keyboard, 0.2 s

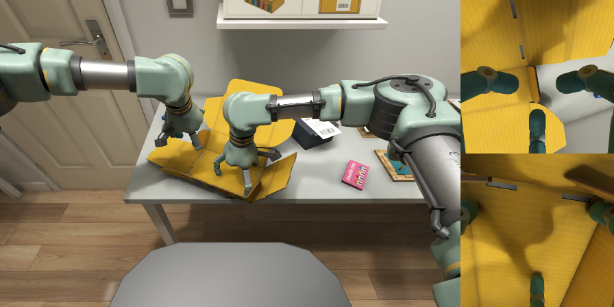R 28 510 376, 0 100 0, -70 0 -71, 116, tips 0 -70 146, 56 32 147, -55 31 147. L -116 426 460, 0 95 33, -100 0 0, 41, tips 0 28 133, 24 -14 133, -25 -14 133. Base. Head 0 47. Camera 529, 0 74 68, 100 0 0

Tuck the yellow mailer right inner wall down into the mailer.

R> d7 w6 q3 x5 thumb 0 3 0
